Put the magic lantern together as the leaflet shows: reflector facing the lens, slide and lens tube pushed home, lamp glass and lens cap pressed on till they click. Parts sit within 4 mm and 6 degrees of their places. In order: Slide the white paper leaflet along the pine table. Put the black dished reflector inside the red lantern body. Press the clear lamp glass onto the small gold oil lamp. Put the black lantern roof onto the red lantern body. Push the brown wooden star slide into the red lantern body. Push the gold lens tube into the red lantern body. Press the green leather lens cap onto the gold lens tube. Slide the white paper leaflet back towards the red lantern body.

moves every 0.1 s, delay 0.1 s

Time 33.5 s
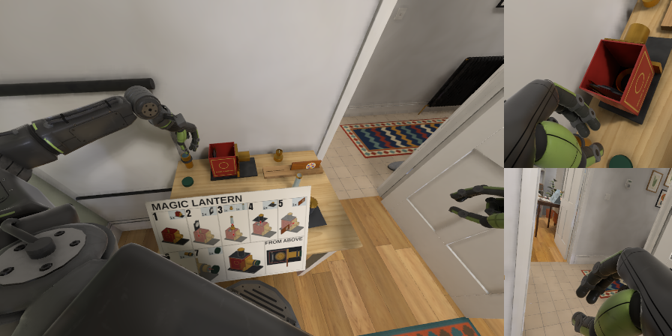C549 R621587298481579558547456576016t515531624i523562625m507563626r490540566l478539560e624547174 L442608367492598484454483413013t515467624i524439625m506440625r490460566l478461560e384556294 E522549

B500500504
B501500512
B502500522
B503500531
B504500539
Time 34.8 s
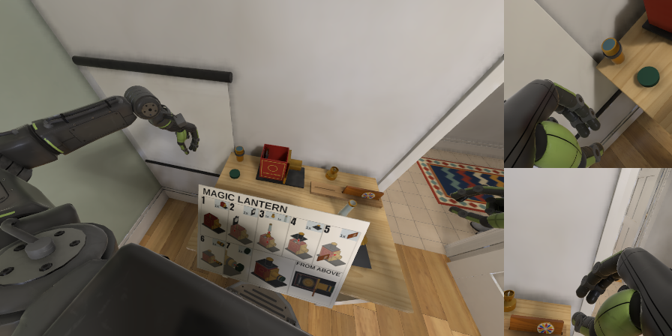C549 R621587298481579558547456576016t515531624i523562625m507563626r490540566l478539560e625547178 L442608367492598484454483413013t515467624i524439625m506440625r490460566l478461560e382556291 E522549

B508501580
B508501579
B508501577
B507501574
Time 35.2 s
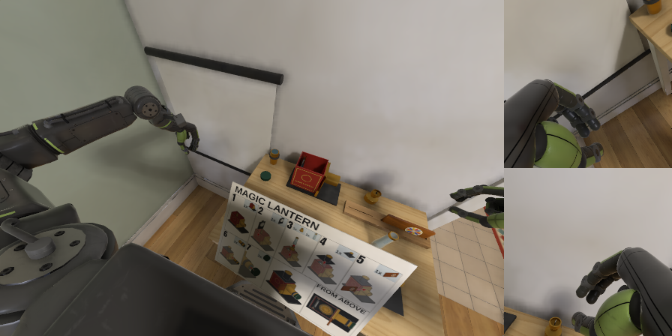C549 R621587298481579558547456577016t515531624i523562625m507563626r490540566l478539560e625547178 L442608367492598484454483413013t515467624i524439625m506440625r490460566l478461560e382556291 E522549

B506500570
B505500564
B506499561
B505498555
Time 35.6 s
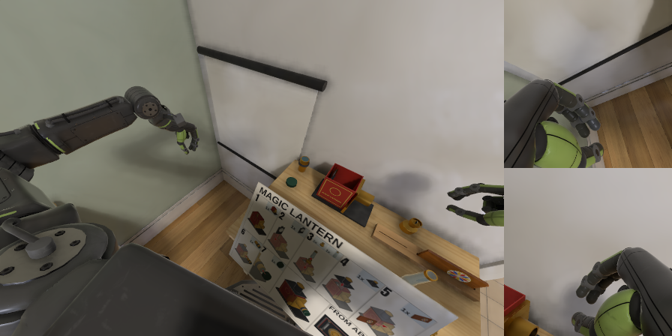C549 R618588301480579558547456576016t515531624i523562625m507563626r490540566l478539560e620549183 L439607370491598485454483413013t515467624i524439625m506440625r490460566l478461560e378557296 E522549

B505499546
B504500537
B503501527
B502502518
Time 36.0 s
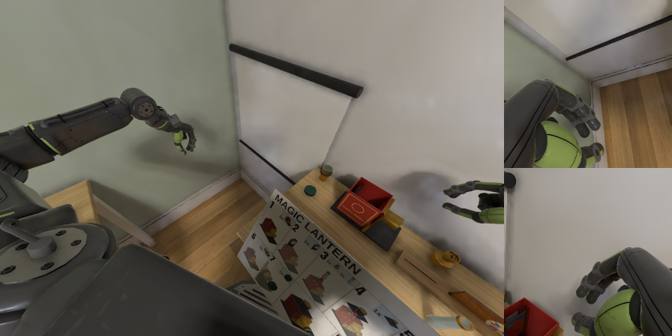C549 R615587300481579558547455576016t515531624i523562625m507563626r490540566l478539560e618548178 L437608369492598484454483413013t515467624i524439625m506440625r490460566l478461560e377556294 E522549

B502502508
hold
hold
R497501498
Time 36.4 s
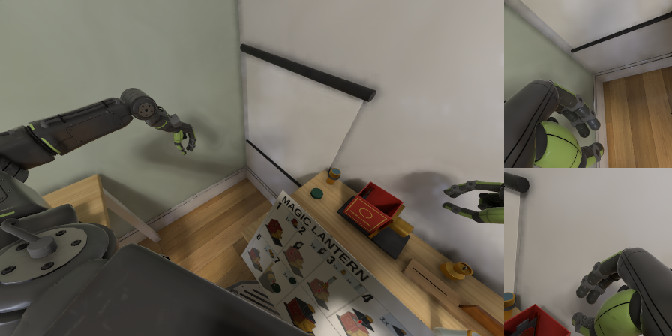C549 R616587301481579558547456576016t515531624i523562625m507563626r490540566l478539560e618548177 L437608369492598484454482413013t515467624i524439625m506440625r490460566l478461560e378556295 E522549

hold
hold
hold
hold
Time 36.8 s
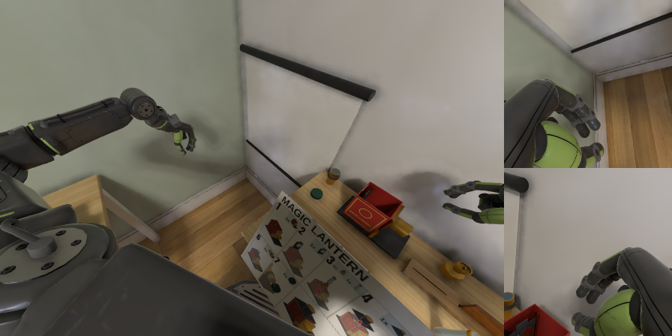C549 R615587301481579558547455576016t515531624i523562625m507563626r490540566l478539560e618548178 L437608369492598485454483413013t515467624i524439625m506440625r490460566l478461560e378556295 E522549

hold
hold
hold
E492500
E471500
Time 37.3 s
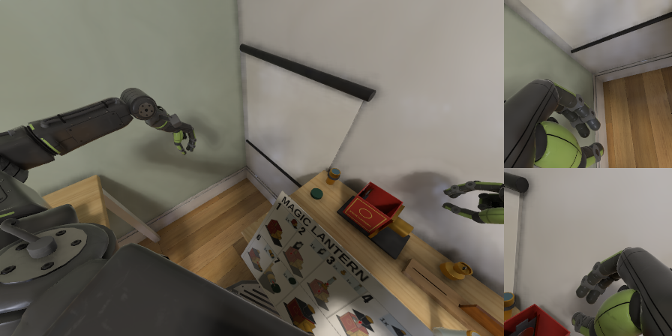C549 R615587301481579558547455576016t515531624i523562625m507563626r490540566l478539560e618548178 L437608369492598485454483413013t515467624i524439625m506440625r490460566l478461560e377556295 E522549

E441499
E409498
E380497
E360497
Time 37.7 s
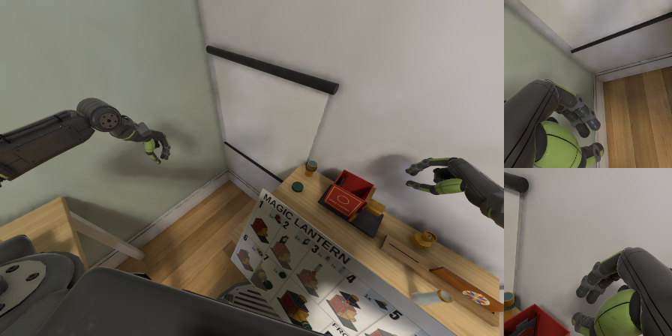C549 R592587329466579551524455586016t515531624i523562625m507563626r490540566l478539560e628548212 L402608347497598483479483404013t515467624i524439625m506440625r490460566l478461560e365556260 E507548

E350497
E351497
E362497
E383497
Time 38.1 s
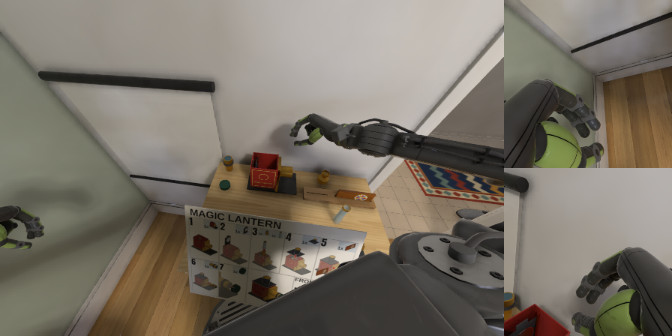C548 R515587366442579520468455583016t515531624i523562625m507563626r490540566l478539560e614549293 L352608265507598484541483410013t515467624i524439625m506440625r490460566l478461560e375556173 E470547

E412498
E447499
hold
hold
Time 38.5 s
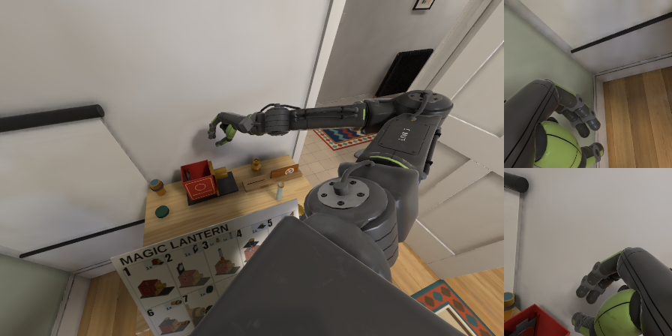C548 R465588362439579498440455566016t515531624i523562625m507563626r490540566l478539560e584549331 L350608210513598488571483431013t515467624i524439625m506440625r490460566l478461560e404556132 E449547

hold
hold
hold
hold
R513505496498503499500t500495500i500506500m500505500
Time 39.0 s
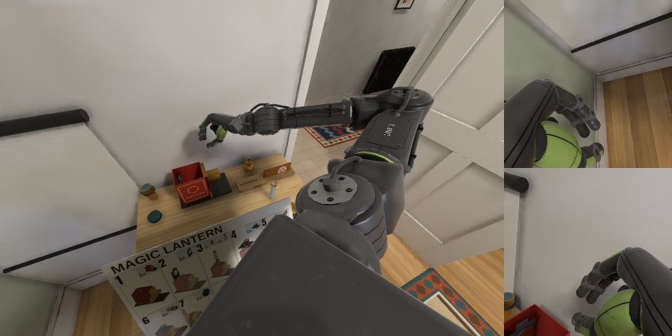C548 R463588361439579497438455565016t515531624i523562625m507563626r490540566l478539560e582549332 L350608207513598488572483433013t515467624i524439625m506440625r490460566l478461560e406556130 E448547

R526510494495506499500t500483500i500518500m500517500
R538512492493509499500t500476500i500524500m500523500
R546514491492511498500i500518500
R549515491492511497500
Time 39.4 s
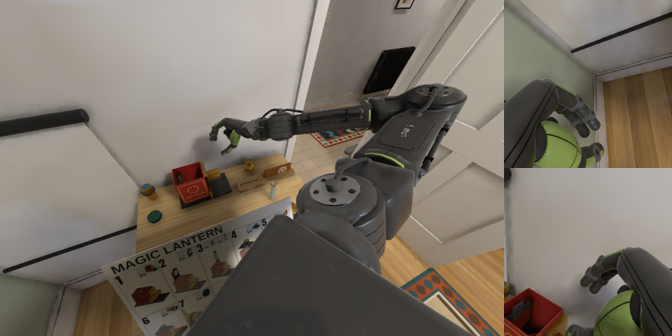C548 R478592359440580497447463576059t515510624i524585625m507584626r490540566l478539560e592543321 L350608207513598488572483433013t515467624i524439625m506440625r490460566l478461560e406556130 E448547

R548515491491511497500 L500501498
R548516492491511497500
R548517492491511497500
R547518492491511497500
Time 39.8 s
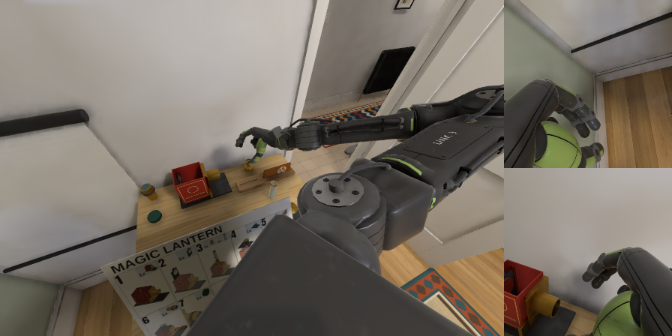C548 R499599357442582496460476589065t515506624i524587625m507586626r490540566l478539560e601537303 L350608207513598488572483433013t515467624i524439625m506440625r490460566l478461560e406556131 E448547

R547520492491511497500
R545523492491511497500
R542526491491511497500
R535528492492510497500
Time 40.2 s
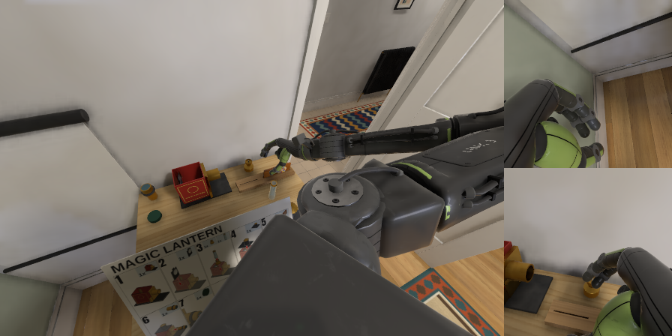C548 R519610354444583494476490596065t515506624i524587625m507586626r490540566l478539560e604533290 L350608207513598488572483433013t515467624i524439625m506440625r490460566l478461560e406556131 E448547

R528528493493509497500
R519523494495506498500
R511516495496504499500
R505509496498502499500
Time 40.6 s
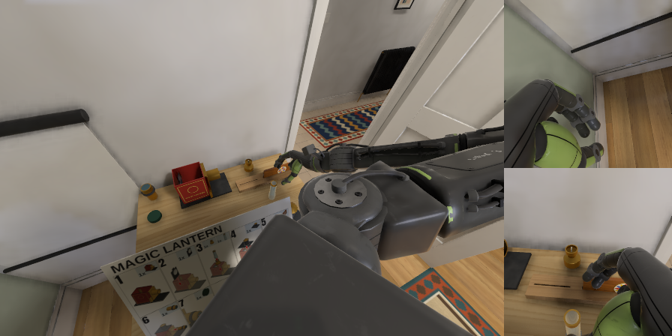C548 R528620352445584493486499599065t515506624i524587625m507586626r490540566l478539560e606537287 L350608207513598488572483433013t515467624i524439625m506440625r490460566l478461560e405556131 E448547

L500501498
hold
hold
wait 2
R499499497
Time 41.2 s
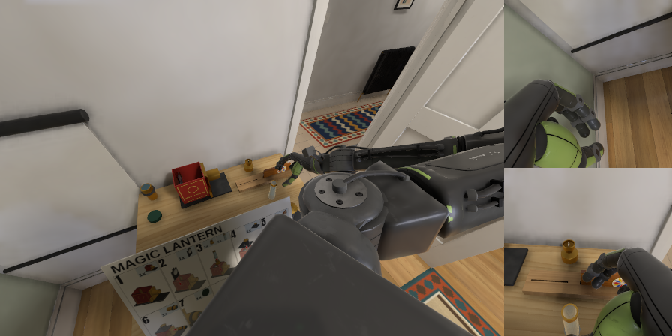C548 R528620352446584493486500599065t515506624i524587625m507586626r490540566l478539560e606537287 L350608207513598488572483433013t515467624i524439625m506440625r490460566l478461560e406556131 E448547

R498499497
R499499497
hold
hold
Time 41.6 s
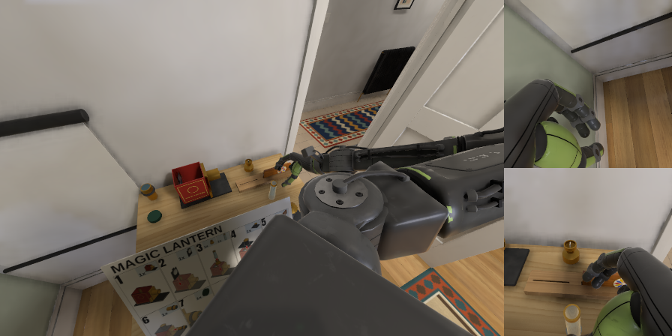C548 R528620351446584493486500599065t515506624i524587625m507586626r490540566l478539560e606537287 L350608207513598488572483433013t515467624i524439625m506440625r490460566l478461560e406556131 E448547

R500502498t500503500i500499500m500499500
R498512499t500507500i500495500m500495500
R495522500
R493525500501500499500t500506500i500495500m500495500
R493524499t500505500i500495500m500495500
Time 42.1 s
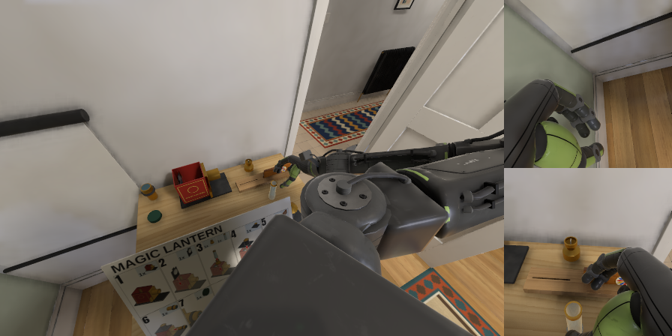C548 R526626352446584493486500599055t515512624i524582625m507582626r490540566l478539560e607547289 L350608207513598488572483433013t515467624i524439625m506440625r490460566l478461560e406556131 E448547

R493520497i500495500m500495500
R493515497t500504501i500495500m500494500
R496509497i500495500m500494500
Rt500504500i500495500m500494500
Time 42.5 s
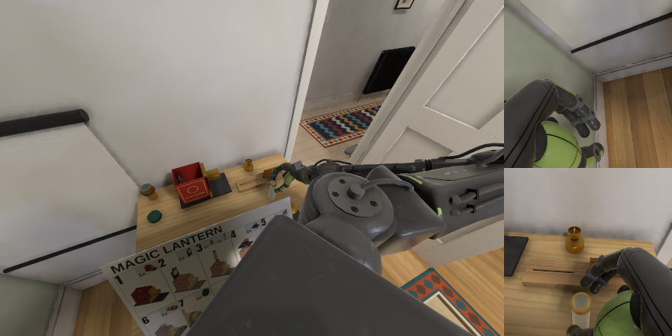C548 R523634352447584493486499599044t516517625i524576625m507576626r490540566l478539560e607556290 L350608207513598488572483433013t515467624i524439625m506440625r490460566l478461560e406556131 E448547

Rt499504500i500495500m500494500
Rt499505500i500495500m500494500
Rt500505500i500495500m500494500
Rt500505500i500495500m500494500
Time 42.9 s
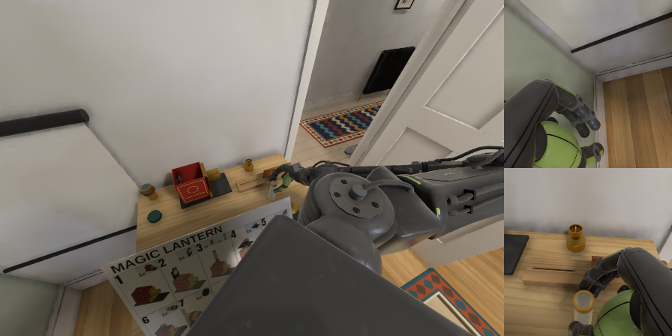C548 R523635352447584493486499599032t515522625i524570625m507568626r490540566l478539560e607556290 L350608207513598488572483433013t515467624i524439625m506440625r490460566l478461560e406556131 E448547

Rt500506500i500495500m500494500
Rt500505500i500495500m500494500
Rt500506500i500495500m500494500
Rt500501499i500495500m500499499
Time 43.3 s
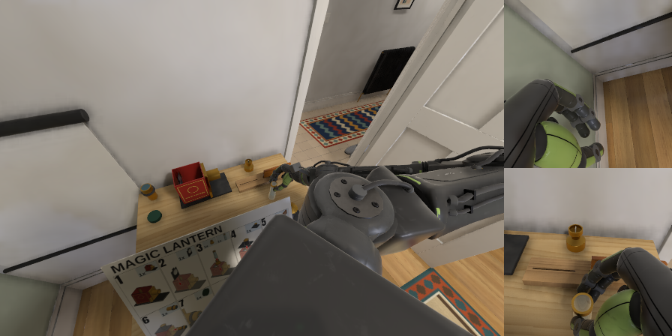C548 R523634352447584493486499599021t515527625i524564626m507562626r490540566l478539560e607556290 L350608207513598488572483433013t515467624i524439625m506440625r490460566l478461560e406556131 E448547

Ri500495500
Rt500509498i500497499m499494498
Rt502522494i499493497m499489496r500500498l501500498
Rt503527492i498491496m499487495r500500497
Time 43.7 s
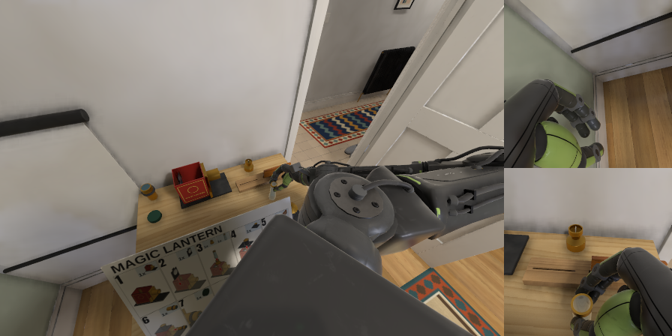C548 R523635352447584493486499599018t515527625i524561626m506561626r490540566l478539560e607556290 L350608207513598488572483433013t515467624i524439625m506440625r490460566l478461560e406556131 E448547

Ri498490496l501500497
Rt502524492m499487494r500500497
R500498499i498489496r500500497l501500497
R498488501500502500500r500500497
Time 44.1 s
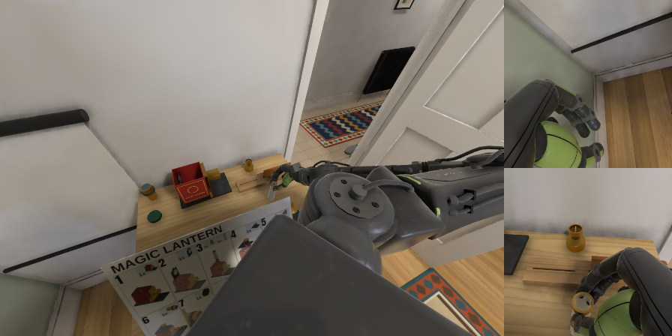C548 R523634352447584493486499599016t516529625i524561625m506560626r490540562l479539557e607556290 L350608207513598488572483433013t515467624i524439625m506440625r490460566l478461560e406556131 E448547

R495477505500506500500
R489471514500511500500t501523492r500500497l500500498
R484470522500516500500
R480473527500518500500t501526491i498488496m500486494l500500498
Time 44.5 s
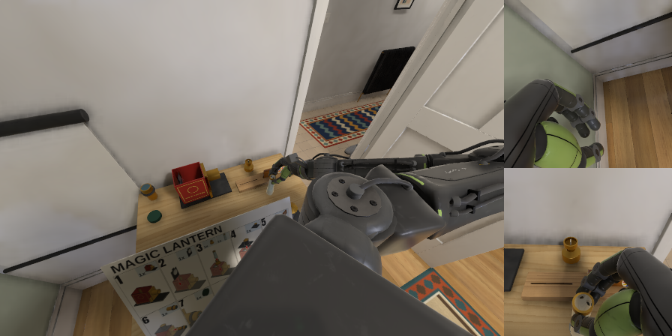C548 R519624357446584500499499600016t516529625i523561625m505560626r490540559l479540554e606555294 L350608207513598488572483433013t515467624i524439625m506440625r490460566l478461560e405556131 E448547

R478477530500518500500t502529489i498486495m500484492r500501498l500501498
R476482532500519500500t502532487i498485494m500483491
R476486533500519500500
R476491534501519500500r499502499l500501499
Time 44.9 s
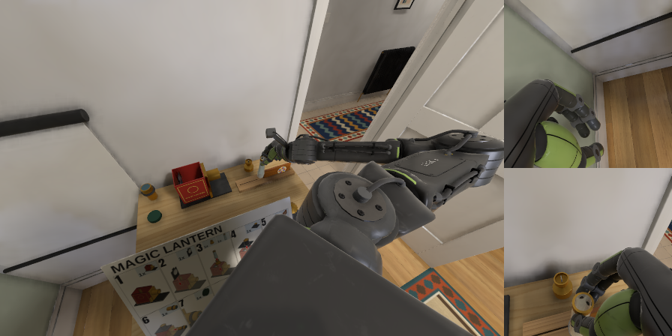C548 R510615372448584515527500596016t516529625i524561625m508560626r491540557l479540552e597559314 L350608207513598488572483433013t515467624i524439625m506440625r490460566l478461560e406556131 E448547

R476496534501518499500i497486495
R478502531500517499500t501529488i498488495m497484492
R481507526500515500500t501526490i498489496m497485493r500502499l500501500
R486508518501511500500t502529489i498487496m498484492
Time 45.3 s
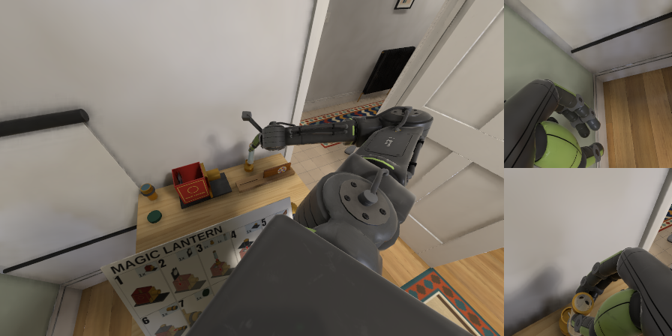C548 R500614387453584528552500586016t515530624i524561625m507560626r490542556l478541551e581556334 L350608207513598488572483433013t515467624i524439625m506440625r490460566l478461560e406556130 E448547

R492507511501508500500t502527490i497488496
R497504504t501524491i498489496m499486493
Rt501523492i498490496
hold
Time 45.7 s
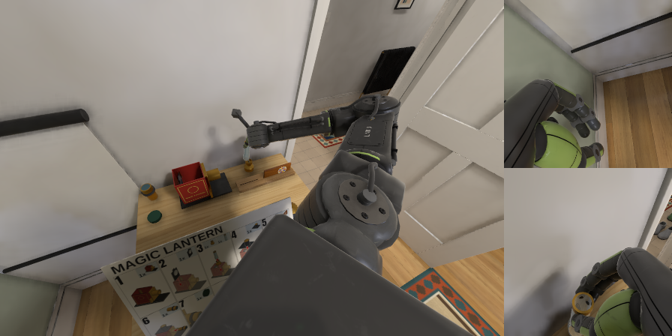C548 R497617392456583533560500580016t515529624i524561625m507560626r490544555l478542551e575555338 L350608207513598488572483433013t515467624i524439625m506440625r490460566l478461560e406556130 E448547

hold
R501502499499500498500
R501504500499500496500
R501505500499500495500
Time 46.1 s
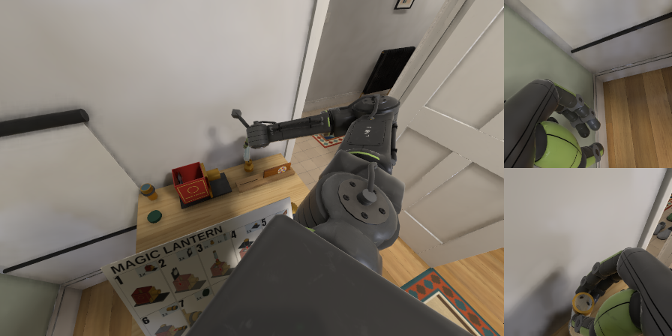C548 R497617393457585532560500580016t515529624i524561625m506560626r490544555l478542551e574555339 L350608207513598488572483433013t515467624i524439625m506440625r490460566l478461560e406556130 E448547

R502505500499500496500
R502505499499500497500
R502506498499500498500
R501507498
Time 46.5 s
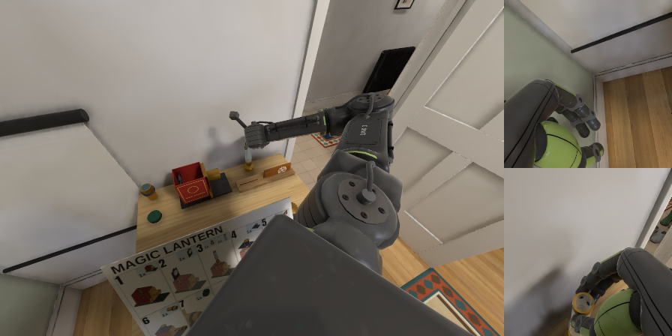C548 R497620393462587531559498580016t515529624i524561625m506560626r490544555l478542551e572555340 L350608207513598488572483433013t515467624i524439625m506440625r490460566l478461560e406556130 E448547

R501507498
hold
R501502498t500524491m500486493
Rt501527490i498488496m499484492
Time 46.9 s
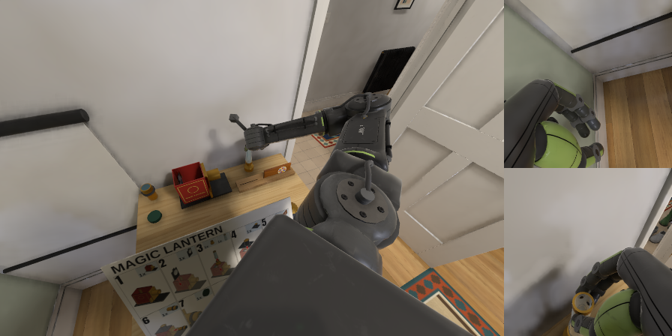C548 R497621393462587531559497580016t516529624i524561625m506560626r490544555l478542551e572555340 L350608207513598488572483433013t515467624i524439625m506440625r490460566l478461560e406556131 E448547

Rt501530488i497486495m499483491
R501503498t501532488m499482491
R501507498
R501511497
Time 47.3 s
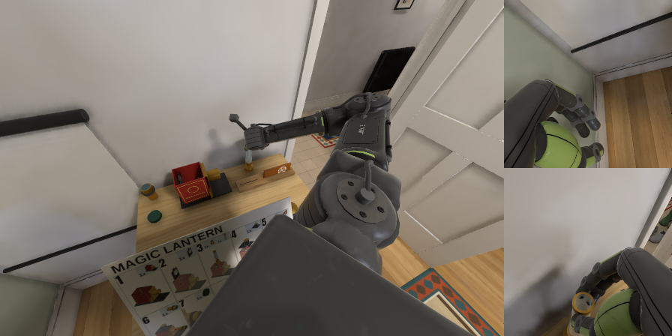C548 R497622394462587531560497580016t516529625i523561625m508560625r490544555l478542551e572555341 L350608207513598488572483433013t515467624i524439625m506440625r490460566l478461560e406556131 E448547

R501514497
R501516498
R501516498t502533487m496484493
R502515498498500498500
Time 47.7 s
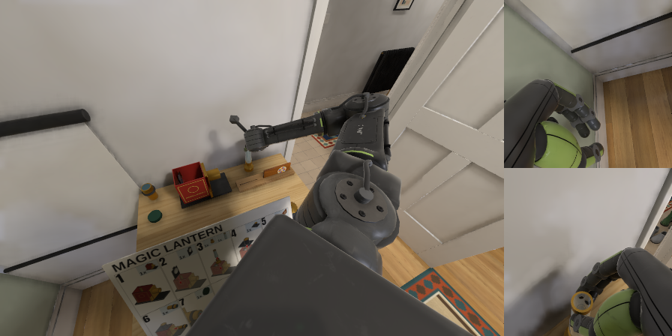C548 R497622395461586532560497580016t517529625i523561625m509560625r490544555l478542551e571555342 L350609208513599489572483433013t515467624i524439625m506440625r490460566l478461560e405556132 E448547

R502509498
R502503498
R502496498
R501491497
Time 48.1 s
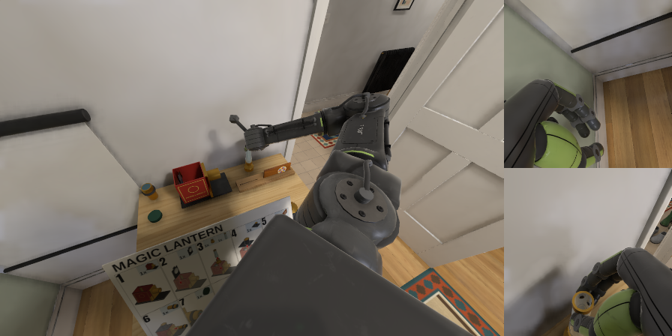C548 R497622394462587531559497580016t517530624i523561625m505560626r490544555l478542551e572555341 L350608208513598488572482433013t515467624i524439625m506440625r490460566l478461560e406556131 E448547

R500487497
R500486496t501524491i499488495m501487493
R500491496t500523492i499489496m501487494
hold
